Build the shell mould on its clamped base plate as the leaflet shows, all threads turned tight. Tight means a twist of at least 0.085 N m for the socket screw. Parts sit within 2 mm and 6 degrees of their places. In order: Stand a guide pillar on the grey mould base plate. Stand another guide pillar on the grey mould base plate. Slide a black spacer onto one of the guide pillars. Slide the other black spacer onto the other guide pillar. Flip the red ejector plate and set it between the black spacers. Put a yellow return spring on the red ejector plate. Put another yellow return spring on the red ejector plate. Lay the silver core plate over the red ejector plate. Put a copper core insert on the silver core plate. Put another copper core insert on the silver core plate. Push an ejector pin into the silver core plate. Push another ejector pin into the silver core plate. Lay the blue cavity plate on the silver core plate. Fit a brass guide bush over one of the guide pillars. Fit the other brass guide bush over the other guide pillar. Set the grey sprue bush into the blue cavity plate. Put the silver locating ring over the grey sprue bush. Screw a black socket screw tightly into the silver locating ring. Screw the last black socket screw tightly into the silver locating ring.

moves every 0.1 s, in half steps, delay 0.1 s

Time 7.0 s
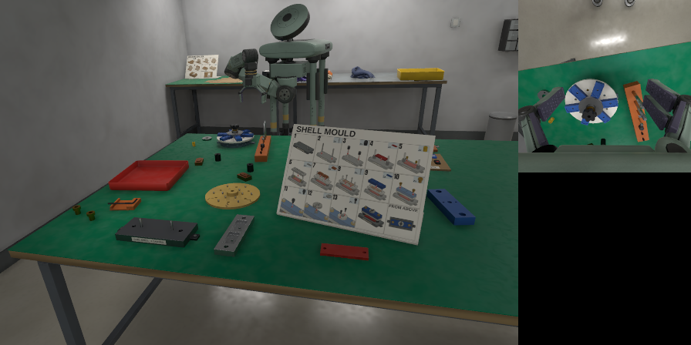C522 R488591722500600500592500460120e459553804

hold
R500494500
R500482500e500482500
R500466500e500464500
R500454500e500456500
R500450500e501456498
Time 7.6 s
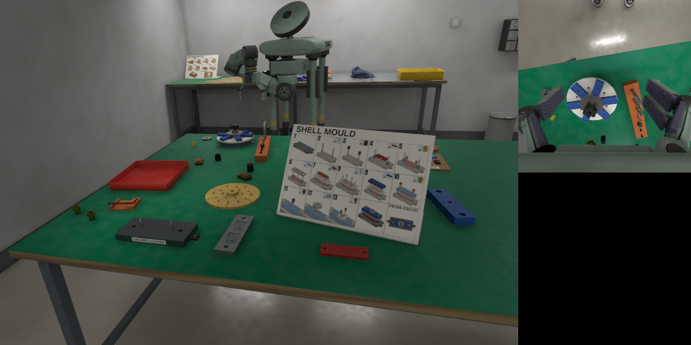C522 R488585722500600500592500460120e459549804

R500454500e501458498
R500458500e500458500
R500460500e500458500
R500462500e500460500
R500468500e499464502
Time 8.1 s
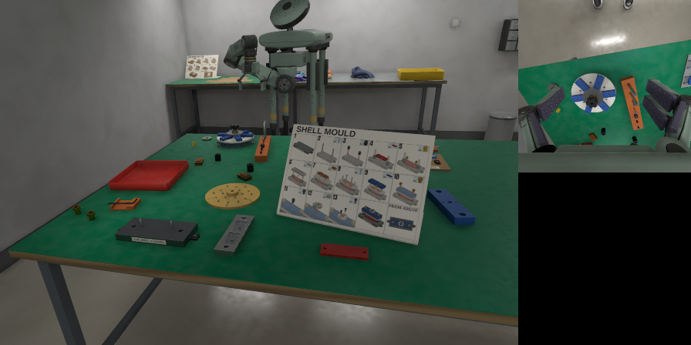C522 R488573721500600500592500460120e459537804

R500480500e499472502
hold
hold
hold
hold
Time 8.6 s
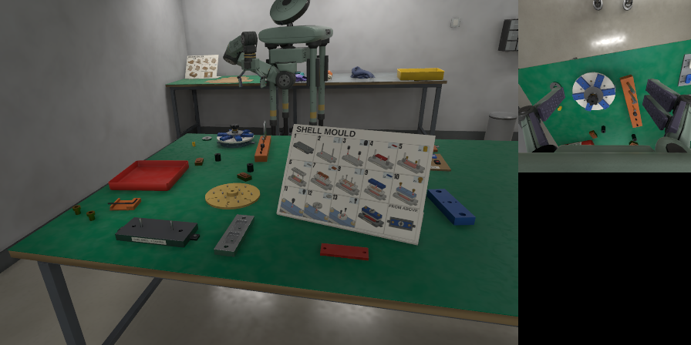C522 R488569721500600500592500460120e459531804

R501500498500500500460
R507510488500502500460
R514522474500504500460
R525538454500508500460
R530552439500512500460e488512430
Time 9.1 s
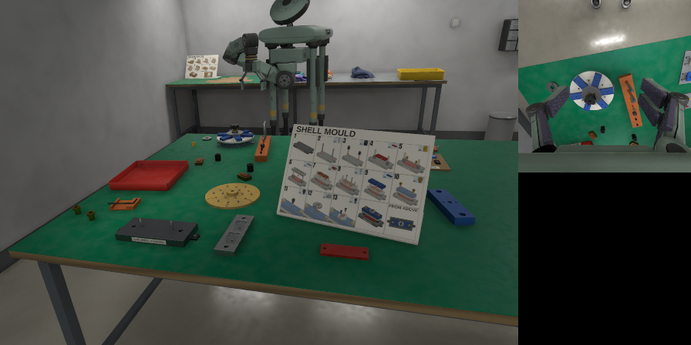C522 R490573717500600500591500458104e458531801

R536562429500516500460e483528414
R540566426500518500460e491524411
R536558433500518500462e501510426
R531550442497514501500e504510437
R524542451497508501500e498526444
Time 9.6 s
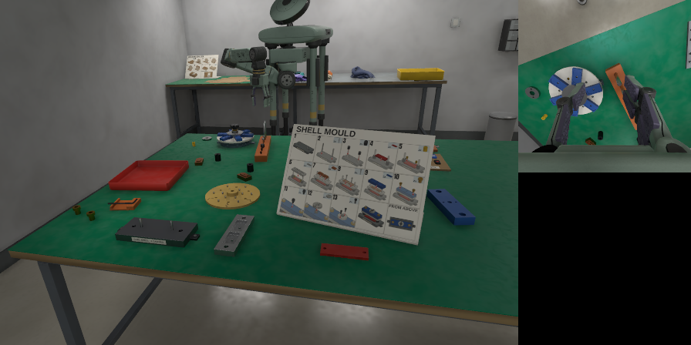C522 R499589699500600501583501445058e456535779

R519534460498506499500e494540452
R515526472e497534464
R510518481
hold
R502500496
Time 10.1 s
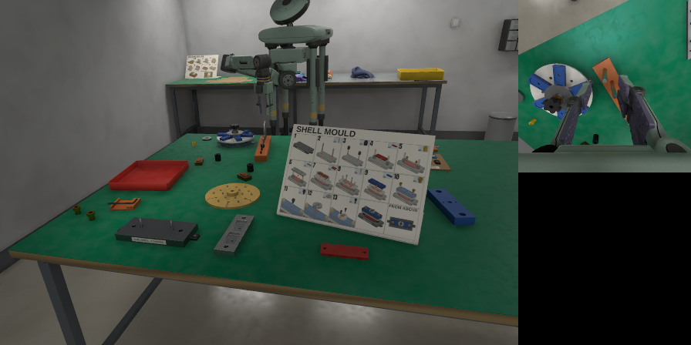C522 R503596691500600501581500442044e456542768

R500500500
hold
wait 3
R500516500500500500482
R497536501
R497556501
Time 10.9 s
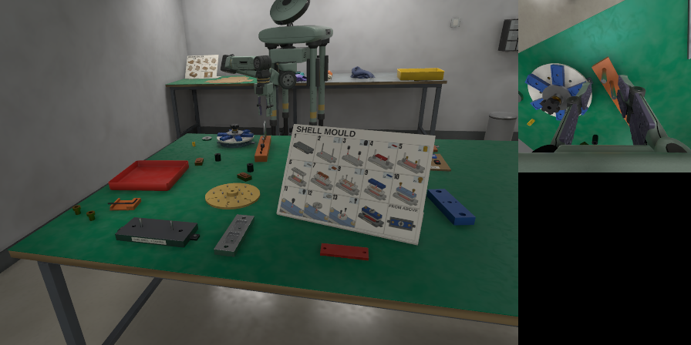C522 R503599690500600500581500442042e456542767

R497564501
R500558500
R500544500
R500524500
R500510500
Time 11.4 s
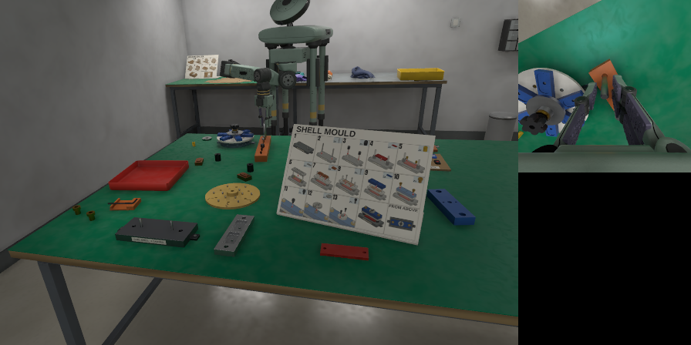C522 R503613691500600500581500442025e454549767

hold
hold
R500500500500500500474
hold
hold
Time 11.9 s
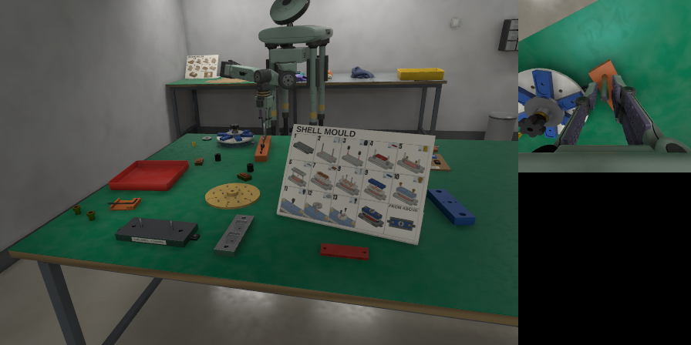C522 R503614691500600500581500442021e454550766

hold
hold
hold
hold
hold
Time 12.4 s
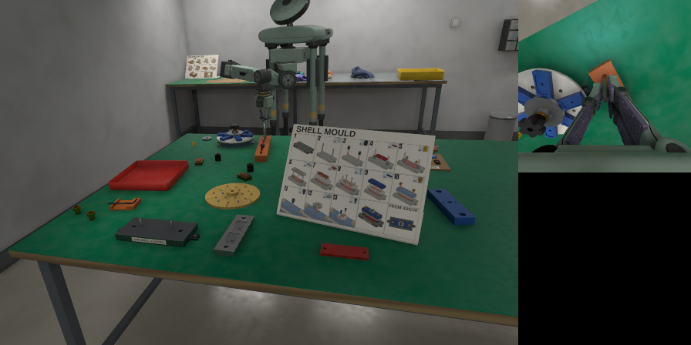C522 R503614691500600500581500442009e454550766

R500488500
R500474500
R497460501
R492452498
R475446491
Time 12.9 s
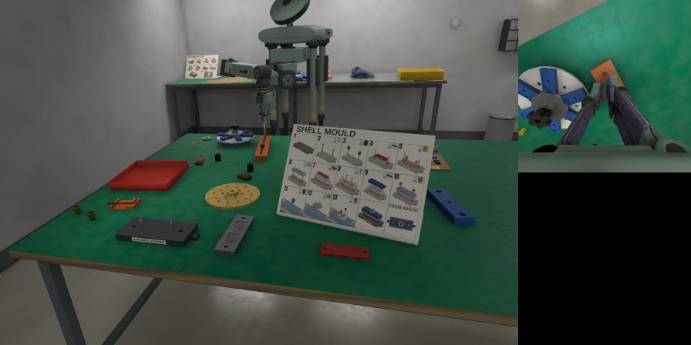C522 R502607691500600500581500442010e454548767

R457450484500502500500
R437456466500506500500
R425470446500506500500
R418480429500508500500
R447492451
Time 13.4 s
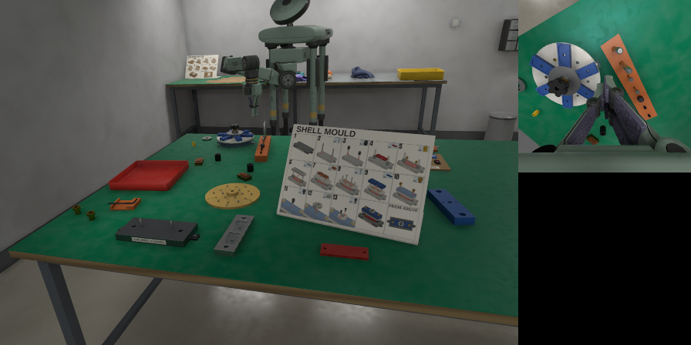C522 R487596681501600500579499439000e456544767

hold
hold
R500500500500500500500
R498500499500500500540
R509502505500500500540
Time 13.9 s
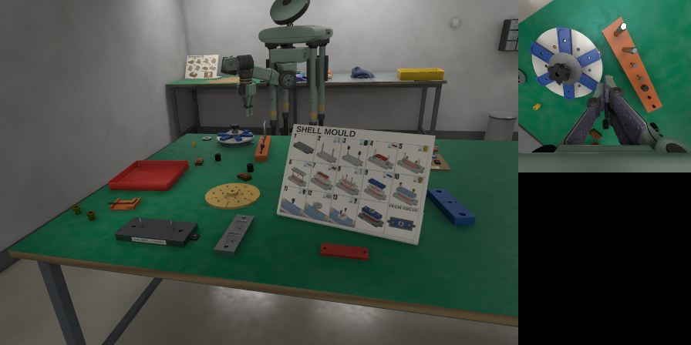C522 R482595677501600500578500437000e457545763

R522502514500500500540
R535504523500498500540
R549508535499494502534
R554510538499494502500
R554508536500494500500
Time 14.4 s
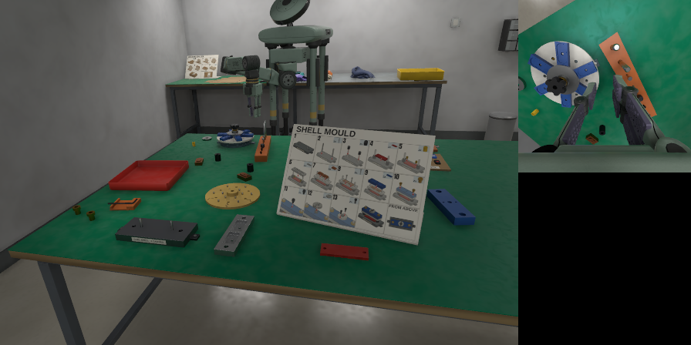C522 R491597683500600500580500440031e456544765

R547508532
R539506528501496498500
R530504521
R520504513
R511504506
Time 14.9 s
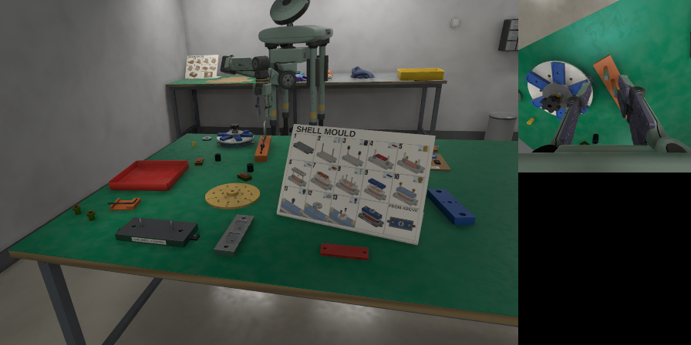C522 R502598690500600500582500442044e455544768

R504502502500500500500
hold
hold
hold
hold
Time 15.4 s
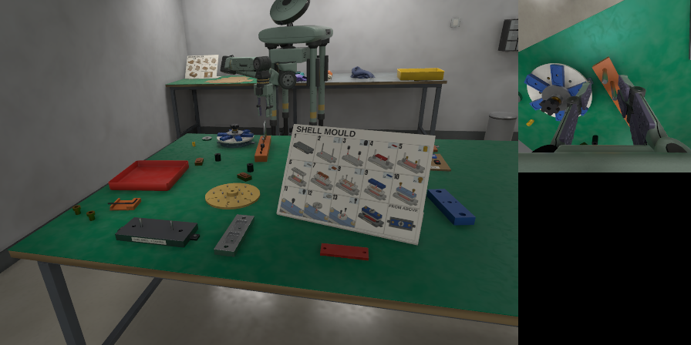C522 R503599691500600500582500442044e455544768

hold
R500514500500500500482
R500530500
R500548500
R503556499
R503550499
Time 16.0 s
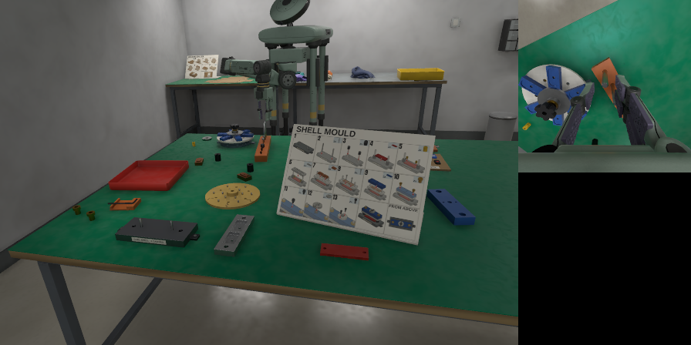C522 R503605691500600500582500442030e455546767

R500536500
R499520502
R499508502
R500502500
hold
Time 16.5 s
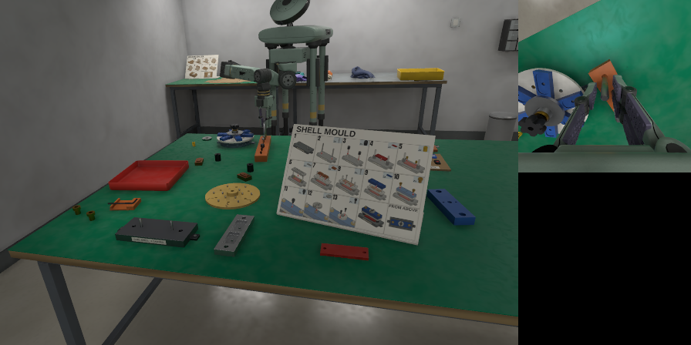C522 R503613691500600500582500442026e454550767

R500500500500500500474
hold
hold
hold
hold
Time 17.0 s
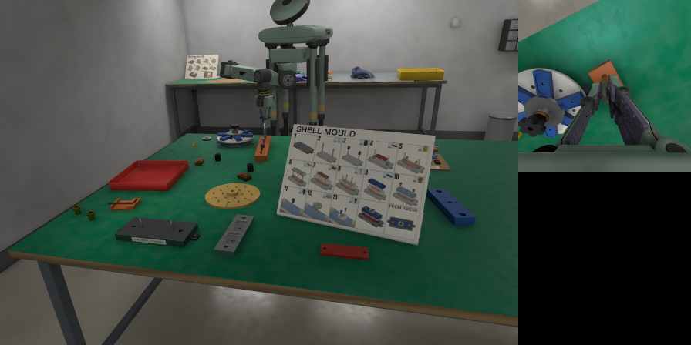C522 R503613691500600500582500442010e454550767

hold
hold
hold
R500488500
R500476500
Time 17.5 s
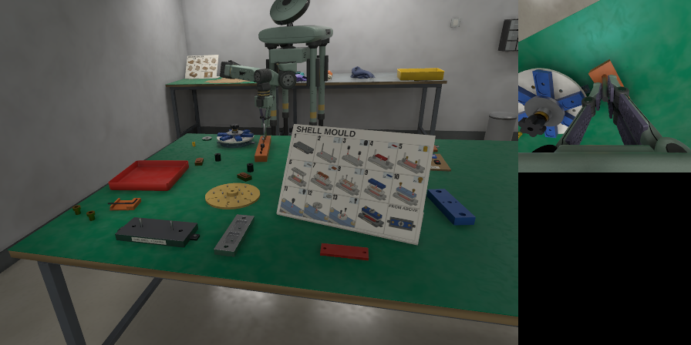C522 R503613691500600500582500442009e454550767

R498462499
R492452498
R477446492500502500500
R457446484502504501500
R437456464502506501500
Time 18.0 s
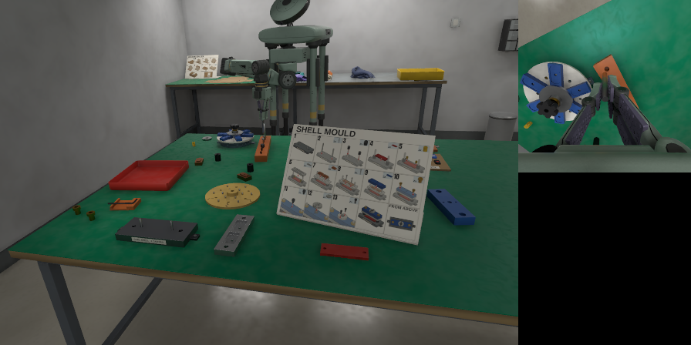C522 R499601690500600500581500441009e455546768

R423468445500506500500
R414480427500508500500
R411488416499510502500
R410492409499510502500
R408494405498508504500
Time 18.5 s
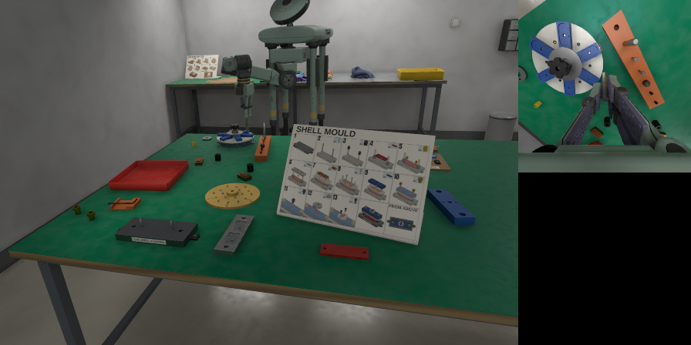C522 R477594672501600501576500435009e457545761

R410496406498508504500
R415496409496506503500
R428498423496504503500
R439498436
R453498452
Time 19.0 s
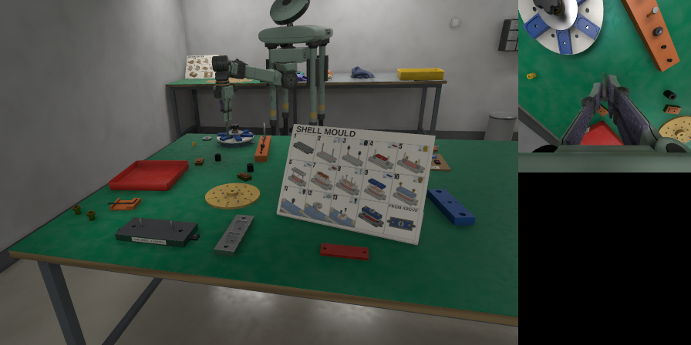C522 R455593649501600501573499431009e468548739

R470500468
R484500483
hold
hold
hold
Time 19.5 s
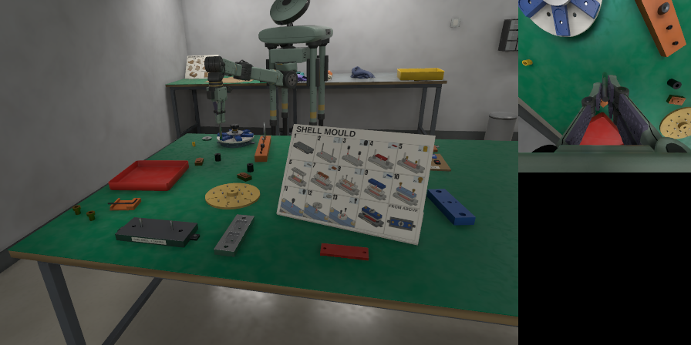C522 R450593643500600500573500431009e476549728

hold
B501498500
B502496501
B503493501
B503491501
B504489502
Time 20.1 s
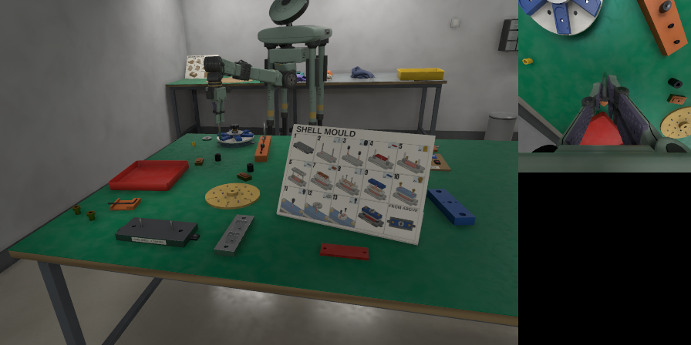C522 R448593643500600500573500431009e475549728

B505487503
B506485503
B507483503
B507480503
B508478503
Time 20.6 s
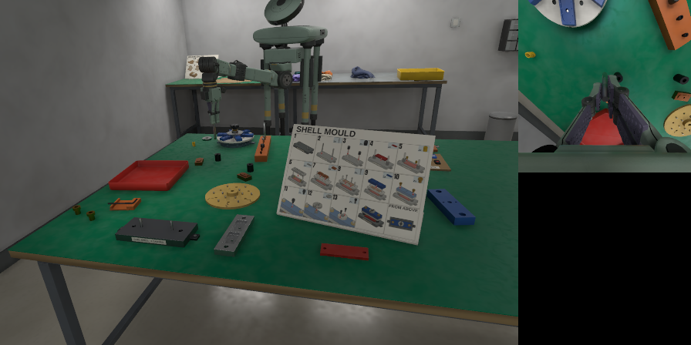C522 R442593642500600500573500432009e468549727

B509477504
B510475504
B510473505
B511471505
B512469505
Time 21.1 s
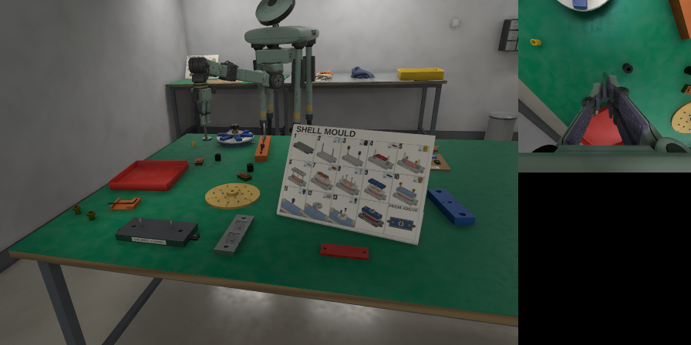C522 R431593641500600500574500433009e455549727

B513467505
B513466506
B514465506
B514463506
B514462506
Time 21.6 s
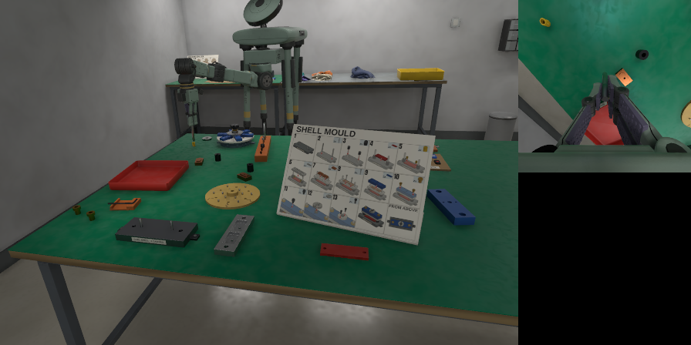C522 R416593639500600500576500435009e438549725

B515460507
B516460507
B516460507
B517457507
B517456507
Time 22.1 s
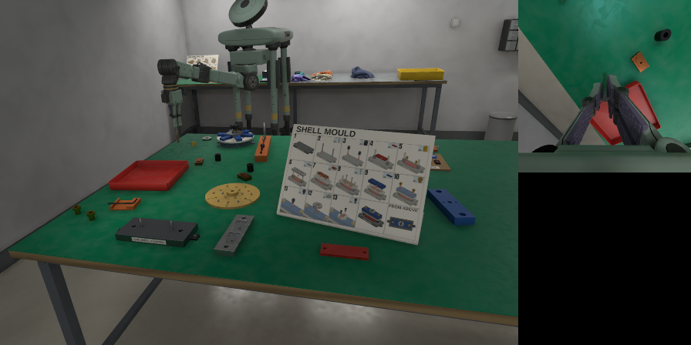C522 R398593636500600500577500437009e418549723

B517455507
B517456507
B518455508
B518455508
B517454508
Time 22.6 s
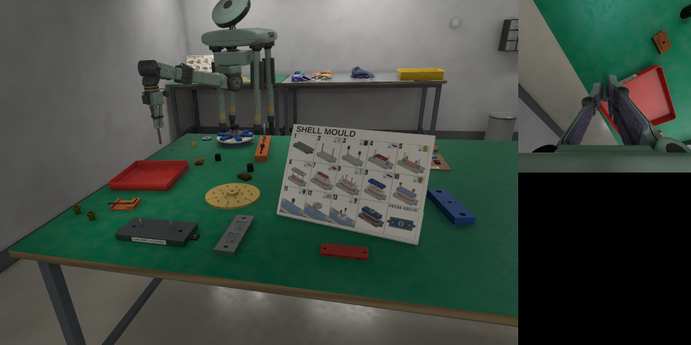C522 R378593633500600500579500439009e396549720

B518454508
B518454507
B518454507
B517454508
B517454508
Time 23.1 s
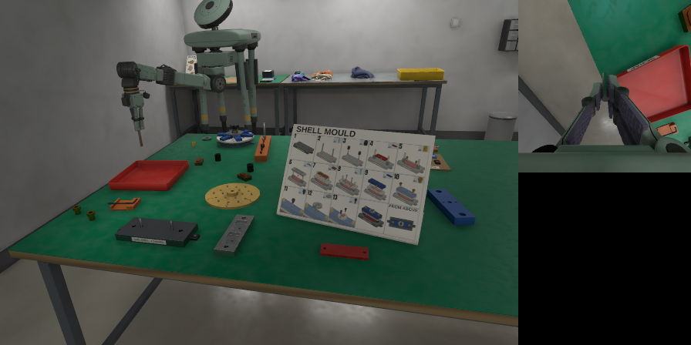C522 R357593628500600500581500441009e372549716

B517456507
B518456507
B518456508
B517456508
B516458507
